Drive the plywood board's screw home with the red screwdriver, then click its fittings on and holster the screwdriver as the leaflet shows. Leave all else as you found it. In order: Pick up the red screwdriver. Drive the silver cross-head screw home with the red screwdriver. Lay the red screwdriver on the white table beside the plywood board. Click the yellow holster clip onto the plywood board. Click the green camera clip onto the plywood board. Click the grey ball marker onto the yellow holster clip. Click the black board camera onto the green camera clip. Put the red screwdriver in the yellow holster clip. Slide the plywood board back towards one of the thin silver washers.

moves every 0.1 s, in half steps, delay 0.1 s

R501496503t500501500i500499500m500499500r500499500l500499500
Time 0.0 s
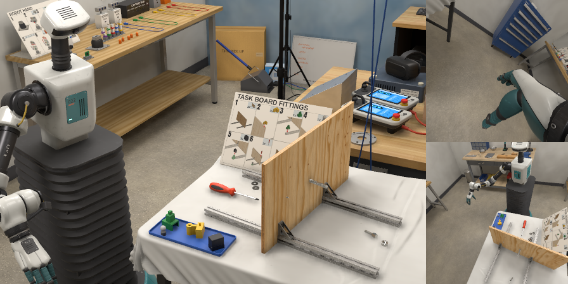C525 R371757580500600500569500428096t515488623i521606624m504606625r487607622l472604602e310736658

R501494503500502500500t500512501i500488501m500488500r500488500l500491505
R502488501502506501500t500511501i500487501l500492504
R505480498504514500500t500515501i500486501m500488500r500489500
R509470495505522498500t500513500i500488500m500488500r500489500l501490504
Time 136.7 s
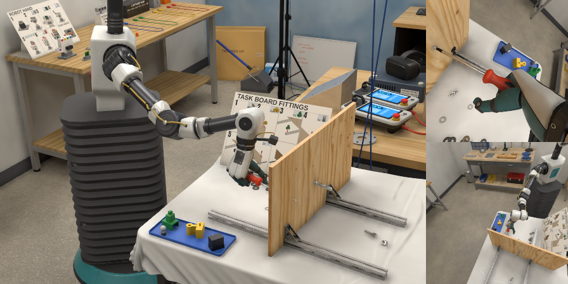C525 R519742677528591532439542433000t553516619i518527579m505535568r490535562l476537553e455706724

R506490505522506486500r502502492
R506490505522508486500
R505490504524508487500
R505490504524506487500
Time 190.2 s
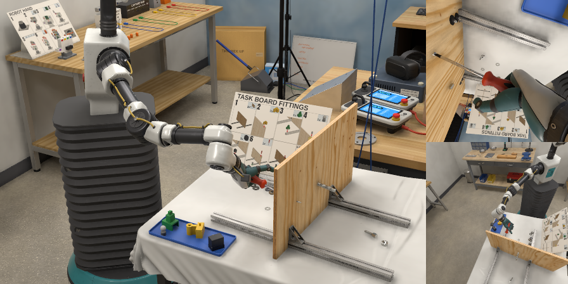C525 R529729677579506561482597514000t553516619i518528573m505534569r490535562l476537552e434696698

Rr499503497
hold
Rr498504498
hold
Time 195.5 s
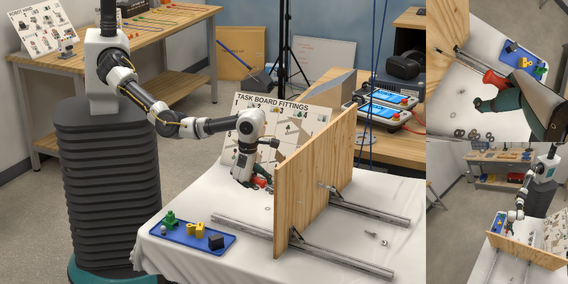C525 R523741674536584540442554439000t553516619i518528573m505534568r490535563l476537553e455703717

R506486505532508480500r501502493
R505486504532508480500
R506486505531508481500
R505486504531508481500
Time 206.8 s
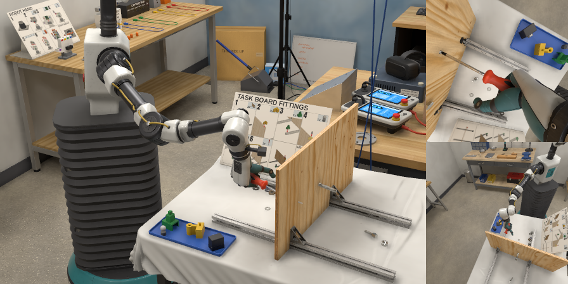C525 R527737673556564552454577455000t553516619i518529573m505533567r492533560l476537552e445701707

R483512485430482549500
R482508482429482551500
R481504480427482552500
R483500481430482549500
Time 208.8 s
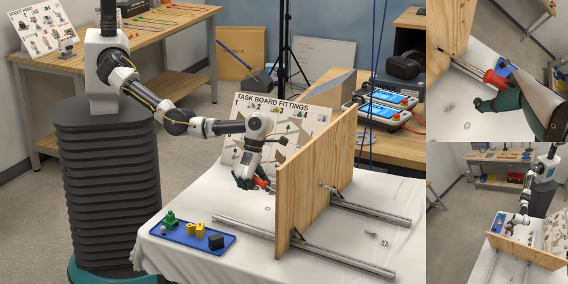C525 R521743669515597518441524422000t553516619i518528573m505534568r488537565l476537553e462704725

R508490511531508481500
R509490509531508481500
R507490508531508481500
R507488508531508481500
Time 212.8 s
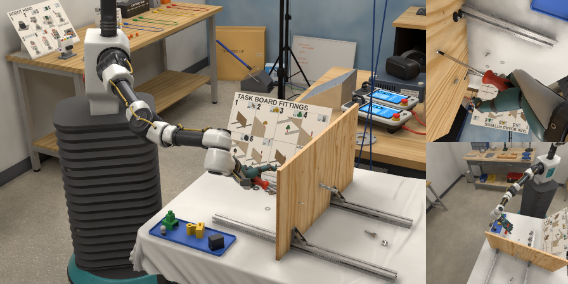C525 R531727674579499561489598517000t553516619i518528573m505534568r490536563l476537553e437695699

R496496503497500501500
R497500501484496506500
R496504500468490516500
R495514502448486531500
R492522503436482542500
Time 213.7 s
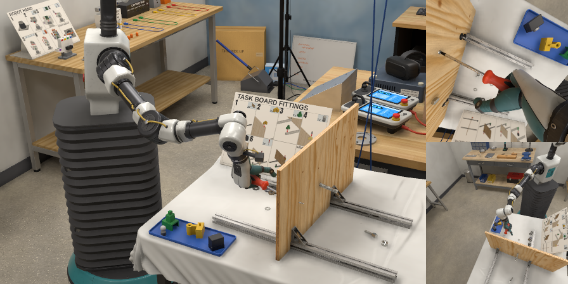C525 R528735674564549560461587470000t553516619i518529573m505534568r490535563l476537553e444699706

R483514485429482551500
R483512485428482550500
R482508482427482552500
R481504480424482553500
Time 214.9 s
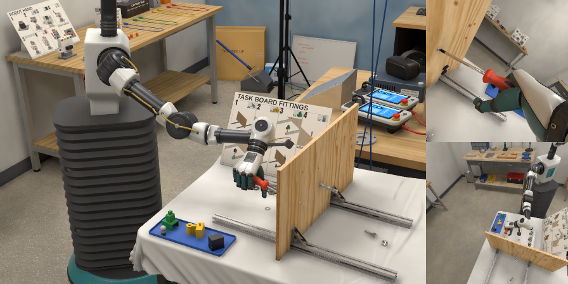C525 R518743662490597478453476415000t553516619i518529573m505534568r490535563l476537553e463710732

R504500511523506489500
R506498512527508484500
R507498512527508484500
R507496512527508484500
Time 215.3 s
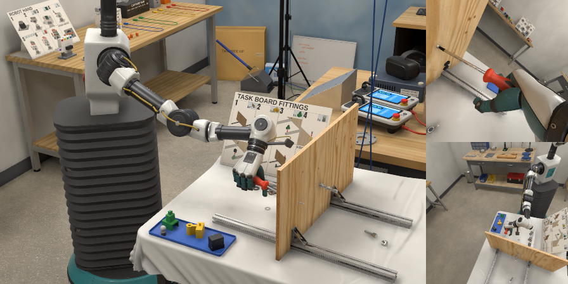C525 R518744664495600491449490415000t553516619i518528573m505534567r490535563l476537553e464707731

R507496512527508484500
R506494510530508483500
R507494512530508483500
R508492511530510483500
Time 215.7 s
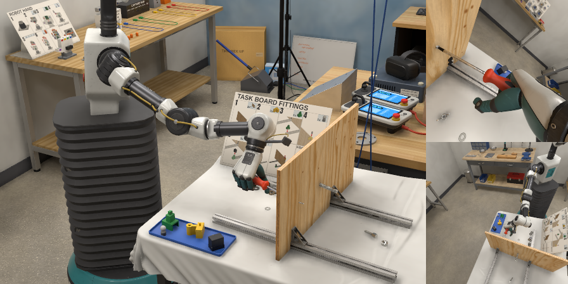C525 R520744666505600505444507417000t553516619i518528573m505534567r490535563l476537553e463704728

R507494512530508483500
R506492510530508483500
R506492510530508483500
R506490510531510481500
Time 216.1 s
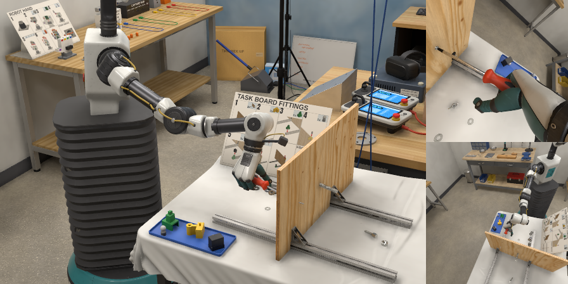C525 R522743669519595523442530425000t553516619i518528573m505534568r490536564l476537553e462702724

R506488510531508481500
R507488508531508481500
R507488508530508483500
R507488508530508483500
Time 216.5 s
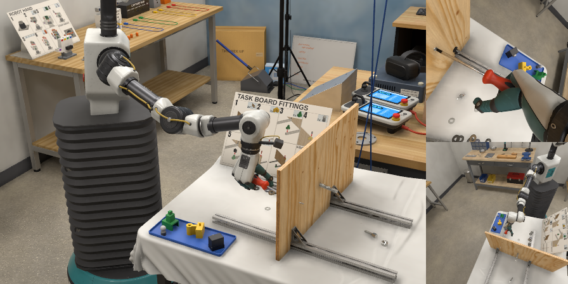C525 R524741671532587537442549435000t553516619i518528573m505534568r490536564l476537553e460700720

R506488507531508481500
R506486507531508481500
R504486506529510481500
R504486506529510481500
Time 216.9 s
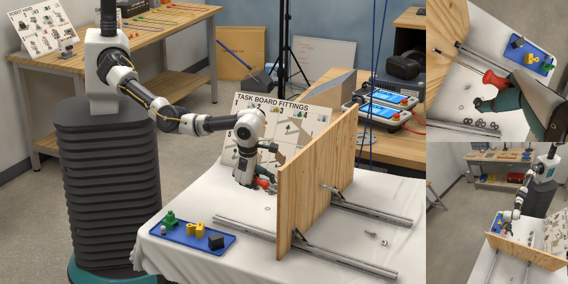C525 R526740672544575549445566448000t553516619i518528573m505534568r490536564l476537553e457697715

R504486506531508481500
R504484506531508481500
R504484506531508481500
R503486504529510481500
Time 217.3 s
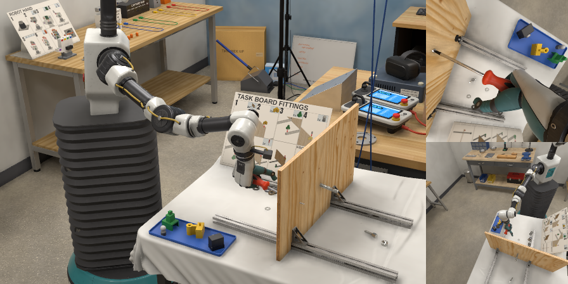C525 R528738673554562557450578462000t553516619i518528573m505534568r490536564l476537553e453696711

R503484504529510481500
R501484503529510481500
R501482503529508481500
R501484503527508480500
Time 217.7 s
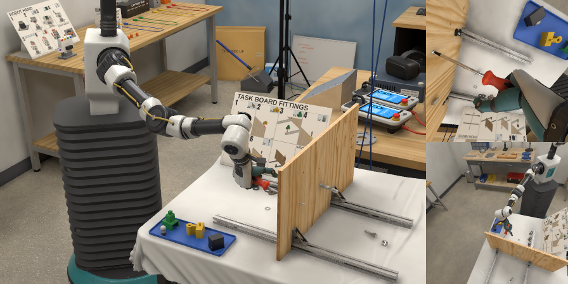C525 R529735674564545562459589479000t553516619i518528573m505534568r490536564l476537553e449695707

R501484503526508477500
R499484502526508477500
R498482499528508478500
R500480500528508478500
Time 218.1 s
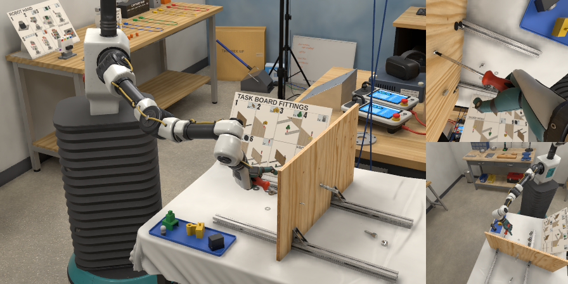C525 R530732674572526564470595495000t553516619i518528573m505534569r490536564l476537553e444695704

R500480500526508479500
R497484501520506481500
R497486501514504485500
hold
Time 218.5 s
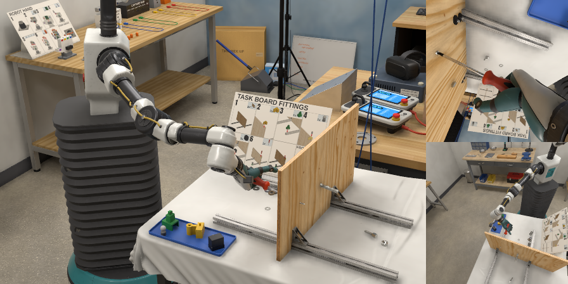C525 R531728674578504562484598513000t553516619i518528573m505534569r490536564l476537553e441694701

hold
hold
R496498505488496503500
R496502505472492511500
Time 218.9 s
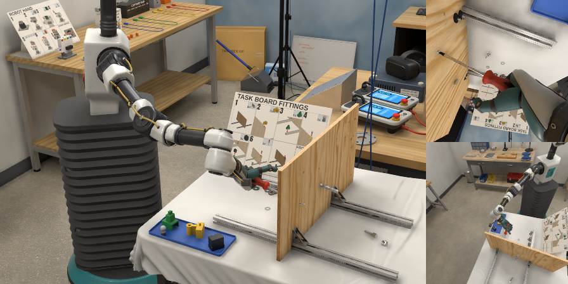C525 R531728673579500562488598516000t553516619i518529573m505534569r490536564l476537553e440694701

R494510504456488523500
R492516503446486534500
R490520502438484542500
R489518499436484542500
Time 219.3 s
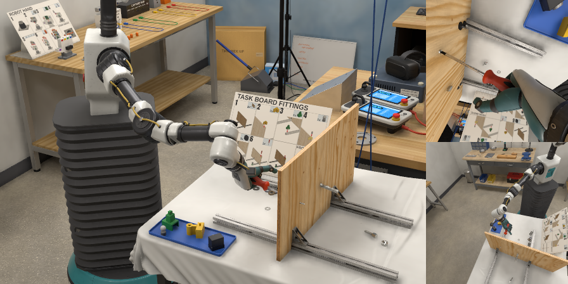C525 R530732674573525564474596491001t553516619i518529574m505534569r490536564l476537553e440696701

R488516497435484544500
R486516493435484544500
R485514490435484544500
R484512488435484544500
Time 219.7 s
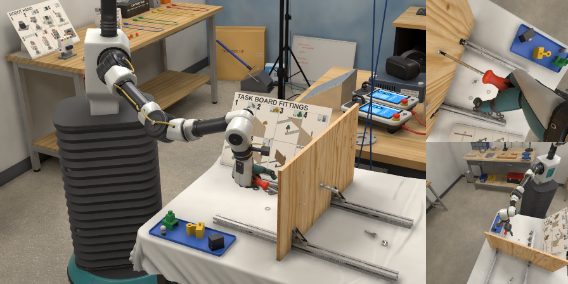C525 R527738672553568551453574452001t553516619i518529574m505534568r490536563l476537553e449700710

R483508485435484544500
R484506483435484544500
R482502482433484543500
R482500482432484545500
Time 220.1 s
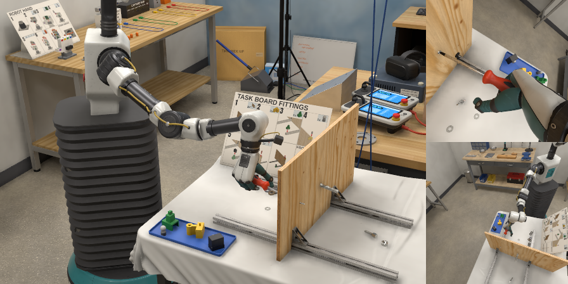C525 R523742668526594522444533424000t553516619i518529574m505534568r490535563l476537553e458705721

R483498481432484545500
R483494481434484546500
R483490479435484544500
R485486480436484542500
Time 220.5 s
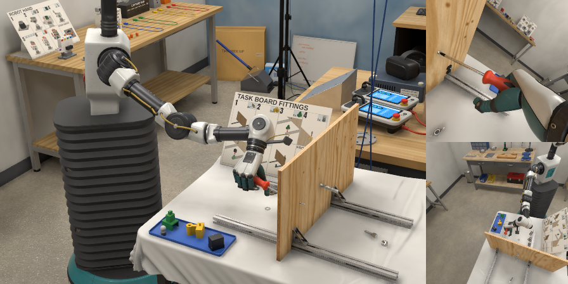C525 R519743662497598482451482415000t553516619i518529574m505534568r490536563l476537553e462710731

R488486483445486536500
R490488489460488528500
R492492494481494517500
R495498502497496512500
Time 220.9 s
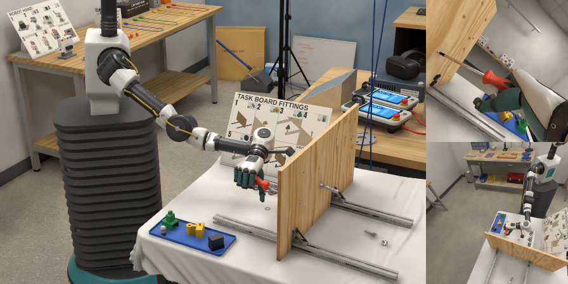C525 R516741657478584450466446423000t553516619i518529573m505534568r490536563l476537553e462714735

R496500505507500508500
R497502507513502506500
R498504508518504500500
R501506512524506491500
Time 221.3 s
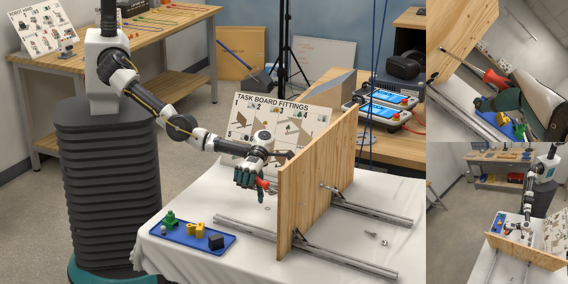C525 R515741657472581448472441424000t553516619i518529573m505534568r490536563l476537553e462713736

R503504512527508484500
R503504512530510483500
R505502513530510483500
R505502513530508483500
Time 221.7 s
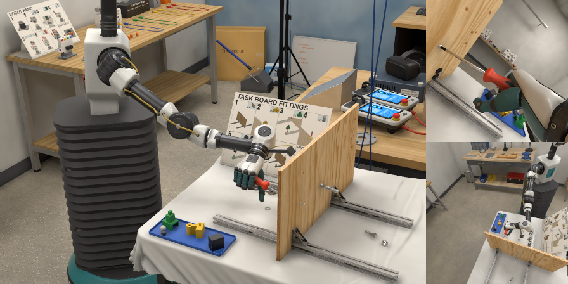C525 R516742659478589461463456418001t553516619i518529574m505534568r490536563l476537553e464711735

R505500513530508483500
R503500512530508483500
R505498513530510483500
R505500513530510483500
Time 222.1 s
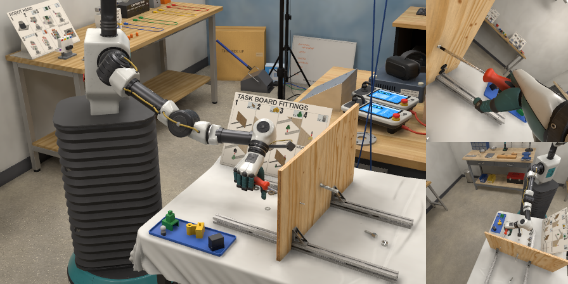C525 R517743662487597478455475415000t553516619i518529573m505534568r490536563l476537553e464708733

R507498514530510483500
R507496512530508483500
R507496512530508483500
R506496512530508483500
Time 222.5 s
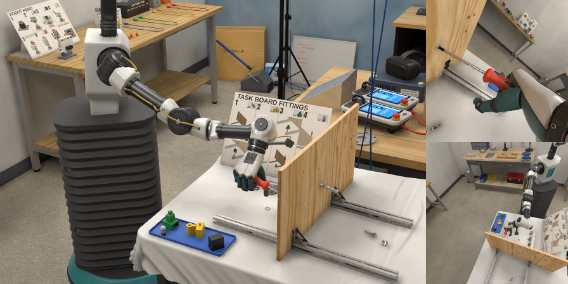C525 R519744664498600495447494415000t553516619i518528573m505534568r490536563l476537553e465705731

R506496512530508483500
R507494512530508483500
R507492512531508481500
R506490512530510483500
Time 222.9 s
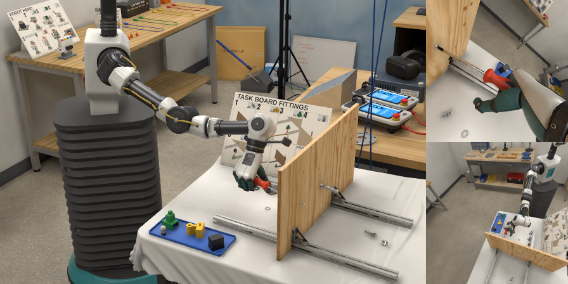C525 R521744667509599512443515419000t553516619i518528573m505534567r490535563l476537553e464703727

R506490510530510483500
R506490510529508485500
R506490510528508482500
R506490512528508482500
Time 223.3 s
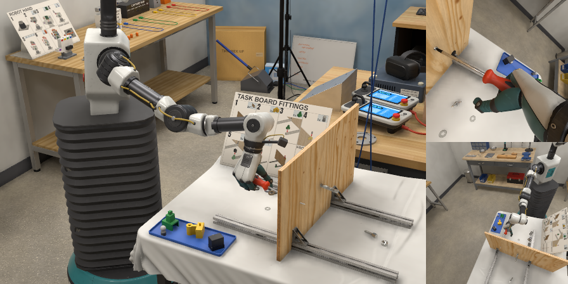C525 R523742669522593528442536427000t553516619i518528573m505533567r490535563l476537553e463700723

R506490510528508482500
R505490509529508485500
R505488509529508485500
R505486509530508483500
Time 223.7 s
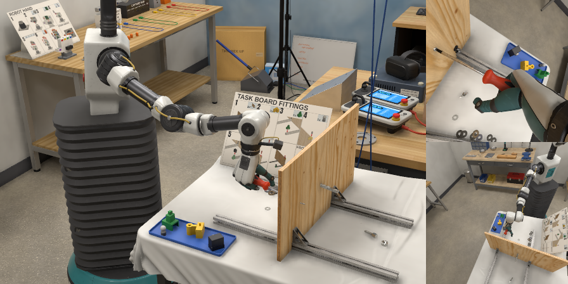C525 R525741670534586539443552436000t553516619i518528573m505533567r490535563l476537553e460698719

R505486509528508482500
R503488508528508482500
R505488509528508482500
R503486508530508483500
